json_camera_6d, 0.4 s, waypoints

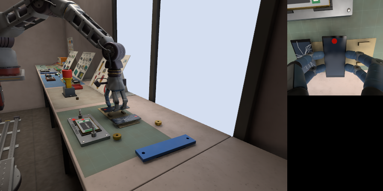R -129 59 723, -2 96 27, -54 -24 81, 47, tips 18 -32 132, 18 31 131, -18 31 131, -18 -32 131. Base. Camera 290, 3 -96 -27
{"arm": {"position": [-0.129, 0.059, 0.723], "rotation": [-0.842, 0.127, -0.524, -0.539, -0.238, 0.808], "gripper": 0.047, "thumb": [0.018, -0.032, 0.132], "index": [0.018, 0.031, 0.131], "middle": [-0.018, 0.031, 0.131], "ring": [-0.018, -0.032, 0.131]}, "base": [0.000, 0.000, 0.000]}

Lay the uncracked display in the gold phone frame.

{"arm": {"position": [-0.155, 0.034, 0.668], "rotation": [-0.998, -0.005, -0.070, -0.066, -0.268, 0.961], "gripper": 0.032, "thumb": [0.018, -0.029, 0.131], "index": [0.018, 0.024, 0.129], "middle": [-0.018, 0.024, 0.129], "ring": [-0.018, -0.026, 0.129]}, "base": [0.000, 0.000, 0.000]}
